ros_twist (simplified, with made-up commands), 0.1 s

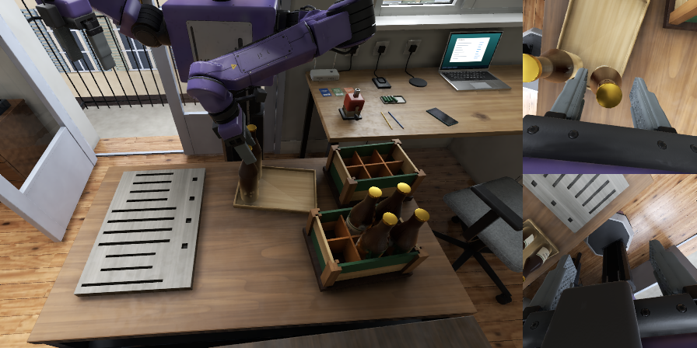R 402 -240 412, 0 0 -100, -34 -94 0, 94. L 462 125 209, -5 37 -93, 99 15 0, 54. Base. Camera 948 204 669, -66 -6 -75, -9 100 0

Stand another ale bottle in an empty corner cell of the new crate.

right_twist: {linear: {x: 0.000, y: 0.000, z: 0.000}, angular: {x: 0.00, y: 0.00, z: 0.00}}
right_gripper: {position: 0.094}
left_twist: {linear: {x: 0.006, y: 0.002, z: -0.019}, angular: {x: 0.00, y: 0.00, z: 0.00}}
left_gripper: {position: 0.054}
cmd_vel: {linear: {x: 0.000, y: 0.000}, angular: {z: 0.00}}
